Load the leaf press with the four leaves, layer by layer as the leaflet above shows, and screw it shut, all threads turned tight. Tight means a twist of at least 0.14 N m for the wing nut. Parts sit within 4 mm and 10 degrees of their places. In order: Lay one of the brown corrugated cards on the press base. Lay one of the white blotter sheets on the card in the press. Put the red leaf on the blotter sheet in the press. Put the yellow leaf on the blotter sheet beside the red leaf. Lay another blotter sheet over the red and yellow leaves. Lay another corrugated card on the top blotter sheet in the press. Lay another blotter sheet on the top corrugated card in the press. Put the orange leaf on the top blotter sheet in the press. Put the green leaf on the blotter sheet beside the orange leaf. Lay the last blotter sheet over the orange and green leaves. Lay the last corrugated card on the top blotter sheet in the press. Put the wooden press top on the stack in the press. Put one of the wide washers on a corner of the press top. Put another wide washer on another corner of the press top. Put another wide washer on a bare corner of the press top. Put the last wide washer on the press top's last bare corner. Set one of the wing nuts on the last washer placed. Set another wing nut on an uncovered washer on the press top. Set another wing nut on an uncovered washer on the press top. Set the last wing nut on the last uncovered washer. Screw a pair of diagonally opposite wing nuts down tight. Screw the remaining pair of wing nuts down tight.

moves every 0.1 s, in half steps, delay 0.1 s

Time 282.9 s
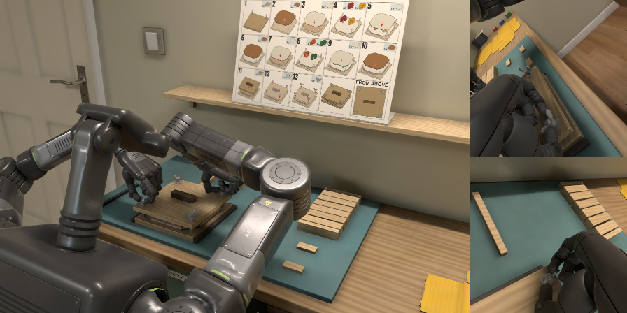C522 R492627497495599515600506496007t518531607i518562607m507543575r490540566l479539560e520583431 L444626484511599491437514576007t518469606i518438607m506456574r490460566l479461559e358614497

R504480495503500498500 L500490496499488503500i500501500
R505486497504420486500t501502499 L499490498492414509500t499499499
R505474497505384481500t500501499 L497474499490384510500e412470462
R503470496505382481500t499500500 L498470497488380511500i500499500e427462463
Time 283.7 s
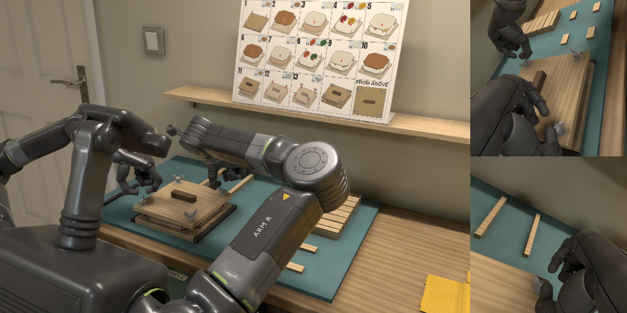C522 R493619497496599516545487588006t517532606i518562608m507543575r490540566l479539560e539576409 L443620484510599491405507469006t518468606i518438607m506456574r490460566l479461559e344604489

R503496501505400484500 L500496496489400509500
R500500500505404484500 L498498497491404508500
R500498500506408485500 L500496496491408508500e561436511
R501498502504412486500 L500498496489408509500
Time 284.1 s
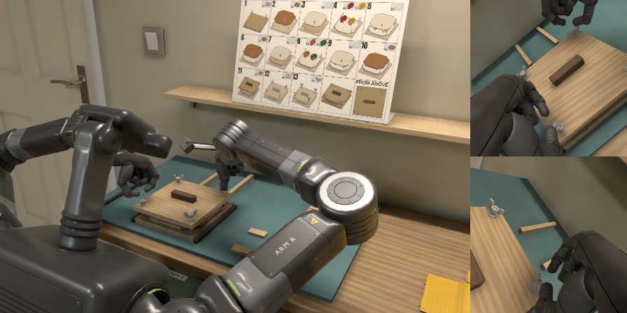C522 R493619497496599517476483596006t517532606i518562608m507543575r490540566l479539560e549587404 L443619484511599491447498415006t518468606i518438607m506456574r490460566l479461559e352593491

R501496502504412486500e510576531 L500498496489410509500e576432505
R498498501506408485500e495600556 L500498496489408509500e577426494
R497500499505402484500e471604576 L500498496490402510500e579422485
R499504498505394481500 L500502496488394511500e580422475
